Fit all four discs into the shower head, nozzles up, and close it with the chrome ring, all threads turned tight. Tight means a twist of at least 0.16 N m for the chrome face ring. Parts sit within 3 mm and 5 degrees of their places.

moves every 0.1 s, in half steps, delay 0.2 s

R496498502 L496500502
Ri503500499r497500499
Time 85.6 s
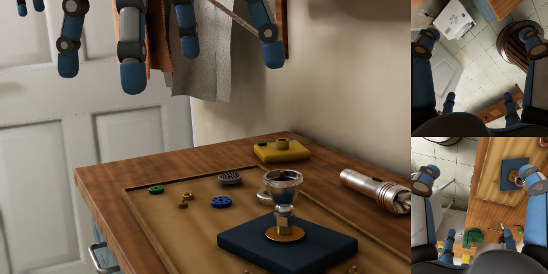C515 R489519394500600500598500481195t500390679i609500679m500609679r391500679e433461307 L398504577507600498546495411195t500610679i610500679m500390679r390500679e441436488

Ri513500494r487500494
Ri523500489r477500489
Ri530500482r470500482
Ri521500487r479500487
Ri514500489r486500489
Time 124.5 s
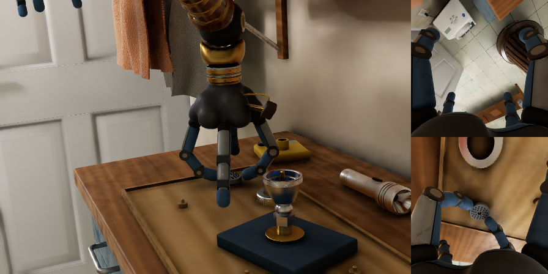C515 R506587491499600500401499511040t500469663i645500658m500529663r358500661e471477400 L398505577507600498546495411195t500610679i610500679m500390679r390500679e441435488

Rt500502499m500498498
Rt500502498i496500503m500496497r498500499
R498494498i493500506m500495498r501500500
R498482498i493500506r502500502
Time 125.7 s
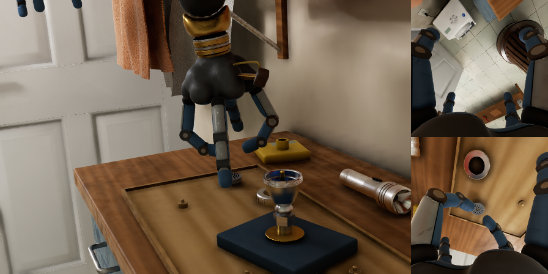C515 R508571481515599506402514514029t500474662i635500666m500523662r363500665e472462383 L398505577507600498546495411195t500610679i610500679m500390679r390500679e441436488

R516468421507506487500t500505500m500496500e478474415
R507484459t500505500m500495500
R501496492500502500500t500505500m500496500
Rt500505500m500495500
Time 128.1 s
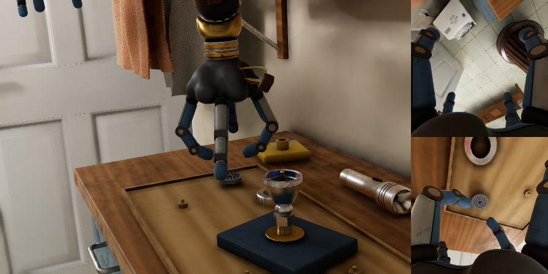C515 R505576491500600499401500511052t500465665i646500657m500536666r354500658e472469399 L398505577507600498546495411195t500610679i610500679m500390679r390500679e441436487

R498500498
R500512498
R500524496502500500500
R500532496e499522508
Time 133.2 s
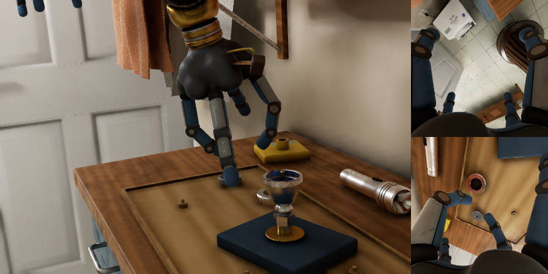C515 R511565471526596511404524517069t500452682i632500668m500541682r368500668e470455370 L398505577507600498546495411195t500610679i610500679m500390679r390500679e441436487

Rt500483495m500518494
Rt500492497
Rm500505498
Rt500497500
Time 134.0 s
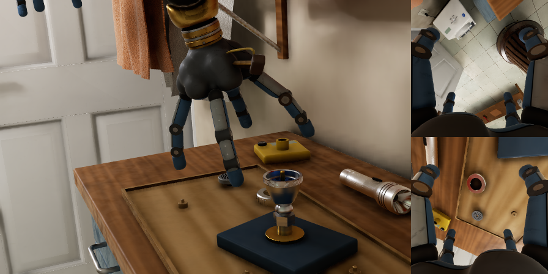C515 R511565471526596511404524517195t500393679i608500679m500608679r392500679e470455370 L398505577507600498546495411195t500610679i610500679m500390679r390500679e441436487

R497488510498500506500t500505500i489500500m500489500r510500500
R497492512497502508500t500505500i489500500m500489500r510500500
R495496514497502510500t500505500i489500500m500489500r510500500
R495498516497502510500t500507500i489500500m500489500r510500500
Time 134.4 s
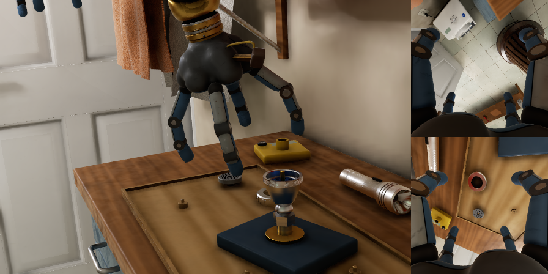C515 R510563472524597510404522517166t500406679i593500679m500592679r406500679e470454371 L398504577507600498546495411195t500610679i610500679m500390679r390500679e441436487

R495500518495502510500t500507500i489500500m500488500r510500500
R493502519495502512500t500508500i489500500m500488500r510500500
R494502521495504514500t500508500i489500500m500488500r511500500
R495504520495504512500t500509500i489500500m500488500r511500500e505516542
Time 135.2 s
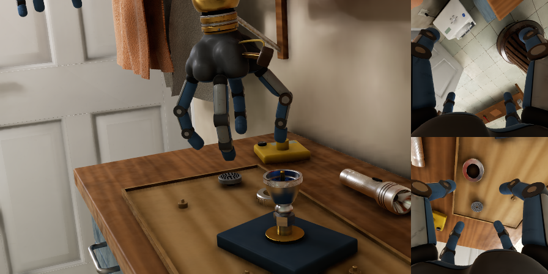C515 R508564480506600503402505521118t500426679i565500679m500563679r432500679e472458384 L398505577507600498546495411195t500610679i610500679m500390679r390500679e441435487

R492514525498504502500t500512500i487500500m500487500r513500500
R492516523498504502500t500512500i487500500m500487500r513500500
R493516519498504504500t500513500i493500500m500494500r514500500
R495514516t500513499i493500499m500494499r507500499
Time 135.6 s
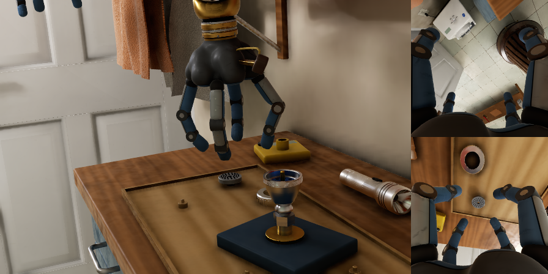C515 R507567486503600502403503524089t500440679i550500679m500548679r448500679e472462392 L398505577507600498546495411195t500610679i610500679m500390679r390500679e441436487

R495514512498502502500t500513499r506500499
R495512508t500504498i491500497m500491497r508500497
R496510504t500500501i498500500m500499500r502500500
R498508502t500503501
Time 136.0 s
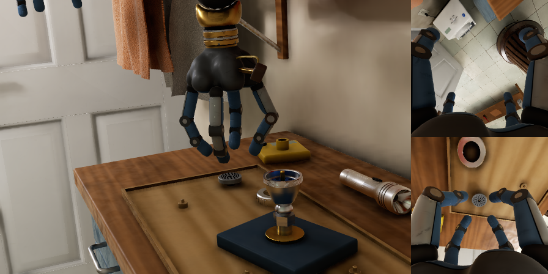C515 R506571490501600500404501527063t500457678i540500679m500540679r459500679e472466397 L398505577507600498546495411195t500610679i610500679m500390679r390500679e441436487

R498506500t500506499i493500498m500493498r507500498
Rt500501500i501500501m500501501r499500501
Rt500500501r498500501
Rt500500501
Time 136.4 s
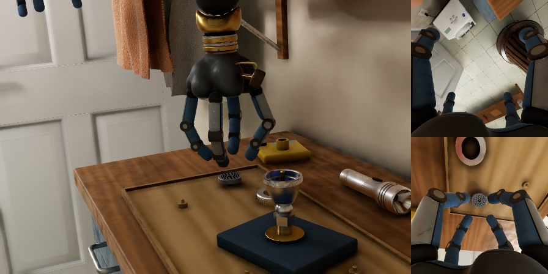C515 R506574491501600500404501527055t500461678i536500678m500536678r464500678e472467398 L398505577507600498546495411195t500610679i610500679m500390679r390500679e441436487

Rt500501500i502500500r498500500
R498504498m500501500
R498516498e499510508
R498528498500500502500e499520514
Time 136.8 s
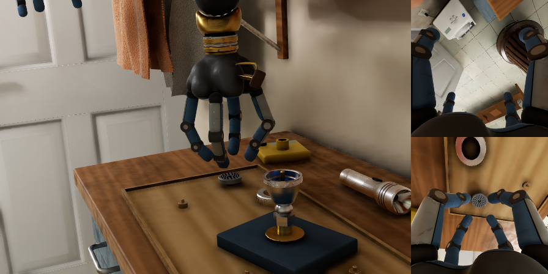C515 R506574491501600500404501527057t500461679i538500679m500538679r462500679e472467398 L398505577507600498546495411195t500610679i610500679m500390679r390500679e441436487

R498536500e497528510
R496536500e497528508
R498524500
R496516498
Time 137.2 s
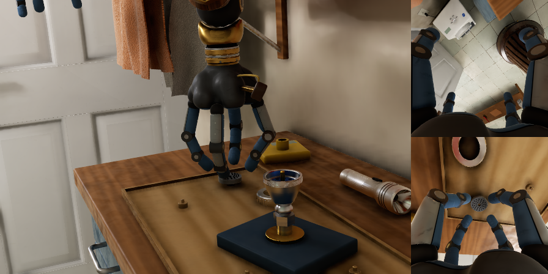C515 R505580491499600500404499527057t500461679i538500679m500538679r462500679e472471399 L398505577507600498546495411195t500610679i610500679m500390679r390500679e441436487

hold
R498500498
hold
hold
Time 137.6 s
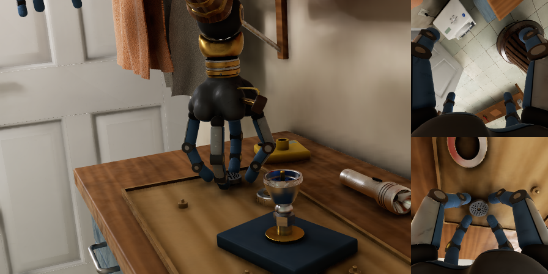C515 R505584491500600500404500527057t500461679i538500679m500538679r461500679e471473400 L398505577507600498546495411195t500610679i610500679m500390679r390500679e441435487

Rt500505500i495500500m500495500r505500500
hold
Rt500505500i495500500m500495500r505500500
Rt500505500i495500500m500495500r505500500
Rt500505500i495500500m500495500r505500500
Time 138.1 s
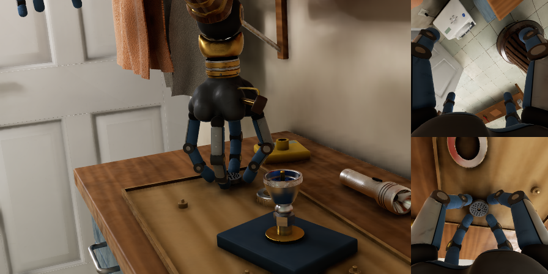C515 R505584491500600500404500527049t500466679i534500679m500534679r465500679e471473400 L398505577507600498546495411195t500610679i610500679m500390679r390500679e441436487

Rt500505500i495500500m500495500r505500500
Rt500502500i495500500m500494500r505500500
Rt500499500i495500500m500499500r500500499
Rt500504499i496500498m500495498r505500498
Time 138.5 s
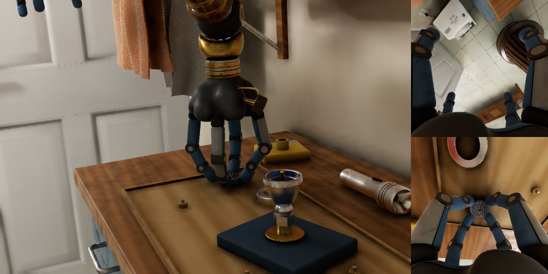C515 R505584491500600500404500527039t500471679i529500679m500530679r470500679e471473400 L398505577507600498546495411195t500610679i610500679m500390679r390500679e441436487

Rt500508497i492500496m500491496r509500496
Rm500491496r510500496
Rt500506497i492500496
R498496500
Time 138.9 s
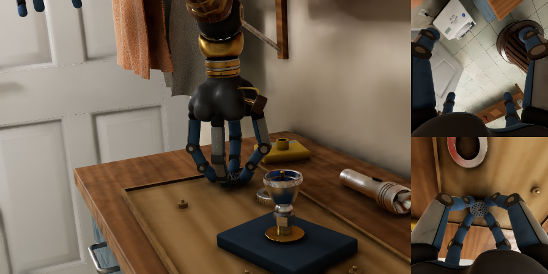C515 R505584491500600500404500527038t500471679i528500679m500529679r471500679e471473400 L398505577507600498546495411195t500610679i610500679m500390679r390500679e441436487

R498494500
R498490498
R498486498
R498478498
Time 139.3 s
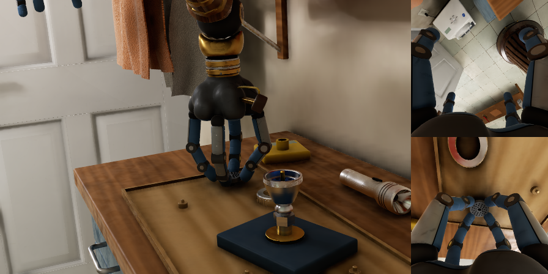C515 R505583491500600500404500527037t500471679i528500679m500529679r471500679e471473400 L398505577507600498546495411195t500610679i610500679m500390679r390500679e441436487

R498470496
R499462488502500498500e501474484
R502452478503500492500
R507446461507500483500
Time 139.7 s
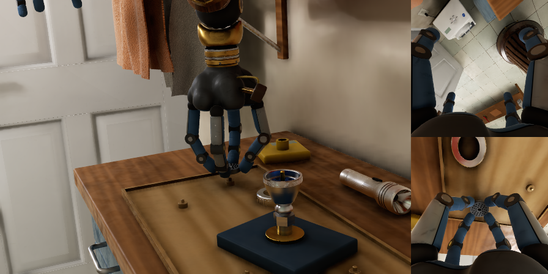C515 R505578490500600500404500527037t500471679i528500679m500529679r471500679e472471399 L398505577507600498546495411195t500610679i610500679m500390679r390500679e441435487

R508448445510502477500
R511448431512504475500t500506497i492499496m500490495e491448408
R512456423512502473500e485448403
R514462417510502475500e481460403
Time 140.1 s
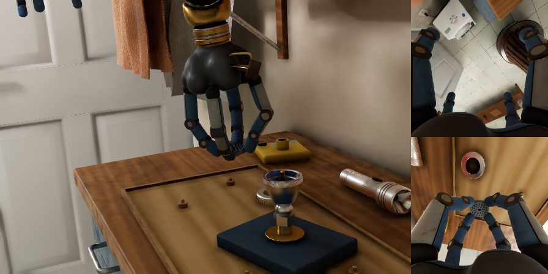C515 R508567481514599506405512528037t500471679i528500679m500529679r471500679e472460386 L398505577507600498546495411195t500610679i610500679m500390679r390500679e442435488

R517462410509504481500i493499497m501492496e477468405
R517470406505504492500e473474412
R521472406502504502500e472478422
R523474408497504512500e478486443
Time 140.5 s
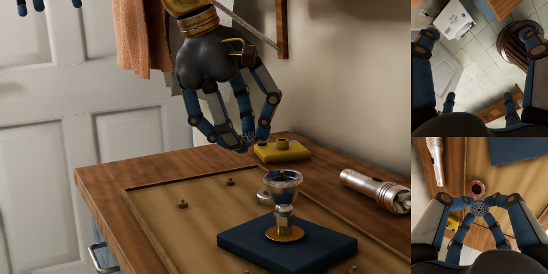C515 R512559462531594513409525532037t500471679i528500678m500528679r471500679e468449364 L398505577507600498546495411195t500610679i610500679m500390679r390500679e441435487

R524478412490504523500e485492465
R522482418488502529500t500507497i492500497m500491496r510500496e493498482
R520488422488502529500t500508497i491500496m500489496r511500496e497508490
R519490428488502527500t500509496i489500495m500488495r512500495e502514498
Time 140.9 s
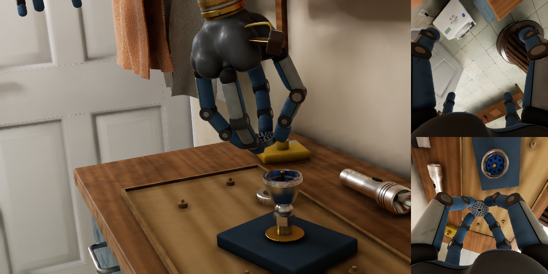C515 R517554442520598509407516533037t500471679i528500678m500528679r471500679e462445350 L398504577507600498546495411195t500610679i610500679m500390679r390500679e441436488

R515494437490502521500e502516498
R510498449493500515500e502512500
R505506466t500507497i491499496m500490495r510500495
R503506480t500506497i493499497m500492496r508500496
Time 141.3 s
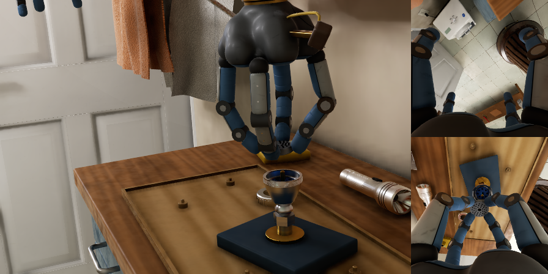C515 R521552427502600502406501534037t500472679i528500678m500528679r471500679e461446346 L399505577507600498546495411195t500610679i610500679m500390679r390500679e441436487

hold
hold
R498498502498500500500
R498498502
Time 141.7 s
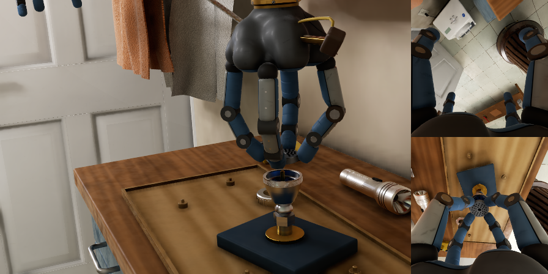C515 R522554422500600501406500533037t500471679i528500678m500528679r471500679e460447345 L398504577507600498546495411195t500610679i610500679m500390679r390500679e441436487

hold
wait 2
R496498504
hold
hold
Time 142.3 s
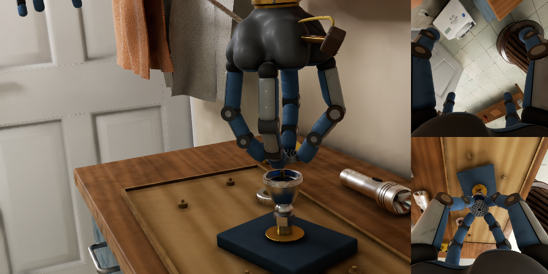C515 R522554422500600500406500534037t500471679i528500678m500528679r471500679e460447345 L398504577507600498546495411195t500610679i610500679m500390679r390500679e441436487

hold
R496504500
R496512500
R496518500
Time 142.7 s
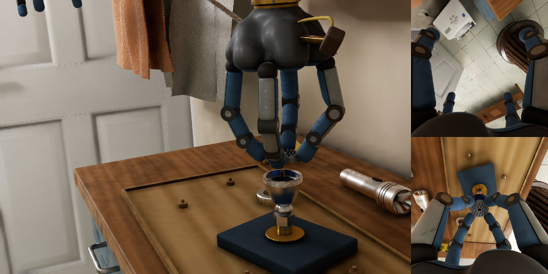C515 R522554423500600500406500533037t500471679i528500678m500528679r471500679e460447346 L398504577507600498546495411195t500610679i610500679m500390679r390500679e441436487

R498518500
R498514500
R496510500
hold
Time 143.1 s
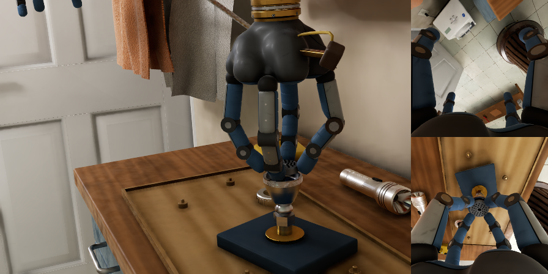C515 R522558423500600500406500533037t500471679i528500678m500528679r471500679e461450345 L399504577507600498546495411195t500610679i610500679m500390679r390500679e441436487

hold
Ri493500497m499492497
hold
R498500502t500505498i495500498m499494498r506500498
Rt500501499i498500499m500498499r502500499
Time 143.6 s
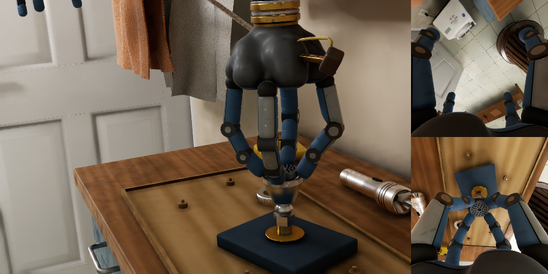C515 R521559423500600500406500533037t500471679i528500678m500528679r471500679e461451345 L398504577507600498546495411195t500610679i610500679m500390679r390500679e441436487

Rt500499500i501500500m501500500r499500500
Rt500499500m500501500r499500500
R498498500t500498500i502500500m500502500r498500500
Rt500498500i503500500m500502500r498500500
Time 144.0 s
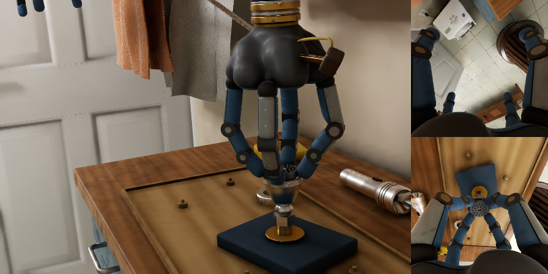C515 R521559423500600500406500533039t500471679i529500679m500529679r470500679e461451346 L398504577507600498546495411195t500610679i610500679m500390679r390500679e441436487

Rt500494500i506500500m500506500r495500500
Rt500490500i511500500m500511500r490500500
Rt500488500i513500500m500513500r487500500
Rt500491500m500510500
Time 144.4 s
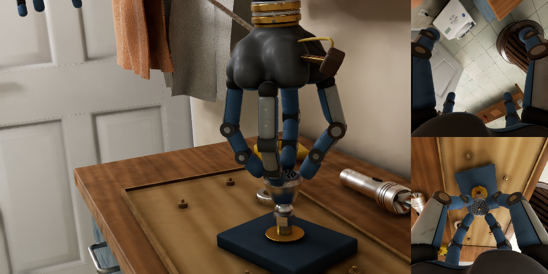C515 R522559423500600500406500533046t500467679i532500679m500532679r467500679e461451346 L399504577507600498546495411195t500610679i610500679m500390679r390500679e441436487

hold
hold
Ri501500500
hold
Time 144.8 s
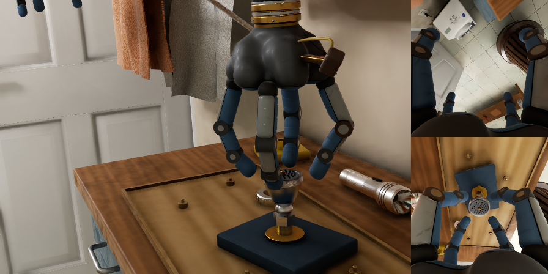C515 R521559423500600500406500533070t500455679i544500679m500544679r455500679e461451345 L398504577507600498546495411195t500610679i610500679m500390679r390500679e441436487

hold
R497482508e503490510
R497468516502500496500
R497466536505502488500
R496474554506502479500
R497484568508502471500e503480516
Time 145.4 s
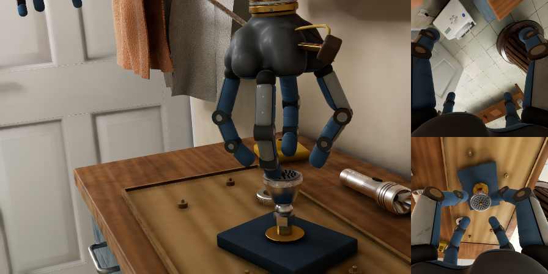C515 R522555425503600501406502534072t500454679i545500679m500546679r454500679e461448346 L399504577507600498546495411195t500610679i610500679m500390679r390500679e441436487

R497494574512504467500e508484525
R496506585512504471500e515500537
R497518592508504479500e526520558
R501530594504506496500e534536578
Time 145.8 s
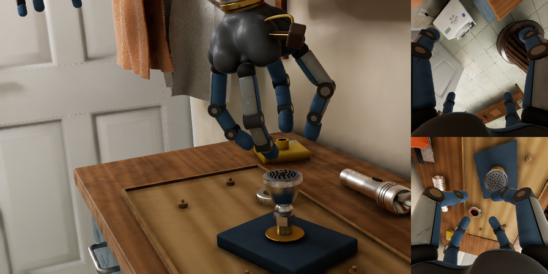C515 R522553440524597507409519537072t500454679i545500679m500546679r454500679e461443349 L398504577507600498546495411195t500610679i610500679m500390679r390500679e441436487

R503538590499506512500
R503544574494504525500
R502548556490502531500
R501552540490502529500
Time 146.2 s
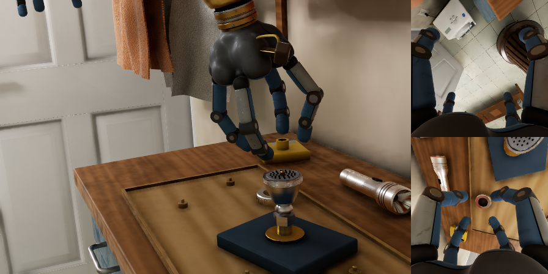C515 R523560460522597507410517541072t500454679i546500679m500546679r454500679e467449364 L399505577507600498546495411195t500610679i610500679m500390679r390500679e441436487

R500552526492502525500e512564575
R499546514495500514500e506548554
R498534506498500506500e502532532
R498516500
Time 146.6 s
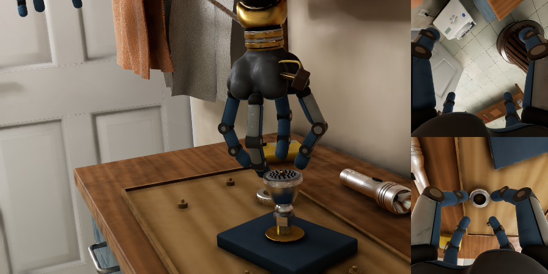C515 R523572468501600500409501541072t500454679i546500679m500546679r454500679e472463382 L399505577507600498546495411195t500610679i610500679m500390679r390500679e441436487

hold
hold
hold
hold
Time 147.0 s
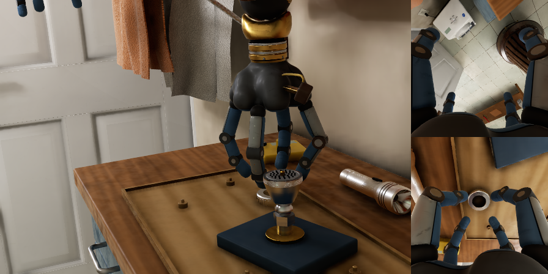C515 R523576468500600500409500541072t500454679i546500679m500546679r454500679e472466385 L398505577507600498546495411195t500610679i610500679m500390679r390500679e441436487

hold
R498498498
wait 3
R498512498
R500526498
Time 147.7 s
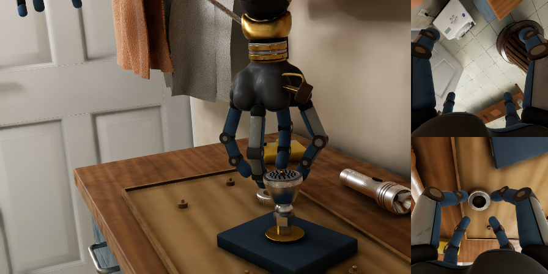C515 R523576468500600500409500541072t500454679i546500679m500546679r454500679e472466385 L398505577507600498546495411195t500610679i610500679m500390679r390500679e441436487

R500534498
R498536500
R496532500
R498520500
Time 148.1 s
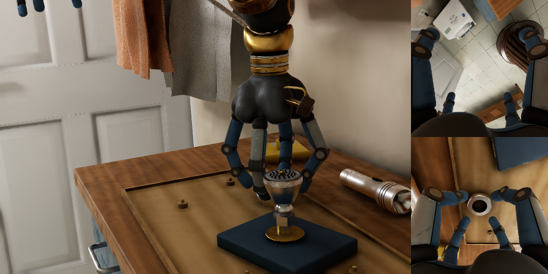C515 R523582468500600500409500542072t500454679i546500679m500546679r454500679e472470385 L398505577507600498546495411195t500610679i610500679m500390679r390500679e441436487

R498508498
hold
hold
hold
